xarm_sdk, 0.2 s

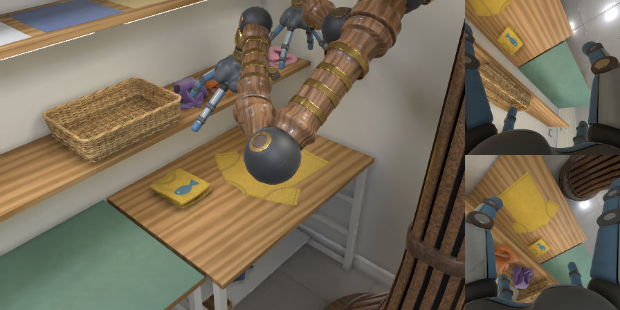R 598 -107 588, 0 0 -100, -17 99 0, 195, tips 0 -110 179, 143 0 160, 0 109 179, -143 0 160. L 479 383 589, 32 12 -94, -92 -19 -34, 195, tips 0 110 179, 146 0 157, 0 -110 179, -146 0 157. Base. Camera -354 1167 1196, 60 -58 -55, -71 -70 -3
right.set_servo_cartesian([598.2, -106.8, 588.3, 180.0, 0.0, -170.2])
right.set_gripper_position(850)
right.move_thumb(0.0, -109.7, 178.9)
right.move_index(143.3, 0.0, 160.0)
right.move_middle(0.0, 109.4, 179.0)
right.move_ring(-143.3, 0.0, 160.0)
left.set_servo_cartesian([479.1, 382.6, 588.7, -160.1, 2.8, -77.5])
left.set_gripper_position(850)
left.move_thumb(0.0, 109.7, 178.9)
left.move_index(145.8, 0.0, 157.4)
left.move_middle(0.0, -109.7, 178.9)
left.move_ring(-146.5, 0.0, 157.2)
base.move(0.0, 0.0, 0.0)

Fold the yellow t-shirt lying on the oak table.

right.set_servo_cartesian([598.3, -106.8, 569.7, 180.0, 0.0, -170.2])
right.move_thumb(0.0, -109.6, 178.9)
right.move_index(147.0, 0.0, 156.5)
right.move_ring(-147.0, 0.0, 156.5)
left.set_servo_cartesian([479.0, 382.5, 569.7, -160.1, 2.8, -77.5])
left.move_thumb(0.0, 109.7, 178.8)
left.move_index(146.4, 0.0, 157.3)
left.move_ring(-146.4, 0.0, 157.3)
base.move(0.0, 0.1, 0.0)
